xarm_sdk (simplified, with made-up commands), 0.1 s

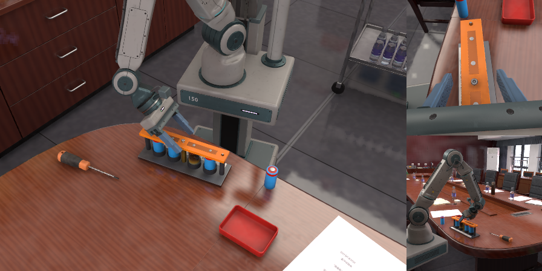R 434 3 863, 5 71 -70, 100 -8 0, 68. Camera 1170 320 1682, -67 -23 -71, -33 94 0
arm.set_servo_cartesian([433.6, 3.3, 863.0, -179.8, -45.2, 85.2])
arm.set_gripper_position(526)

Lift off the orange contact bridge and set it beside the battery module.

arm.set_servo_cartesian([433.6, 3.3, 862.9, -179.8, -45.2, 85.2])
arm.set_gripper_position(217)
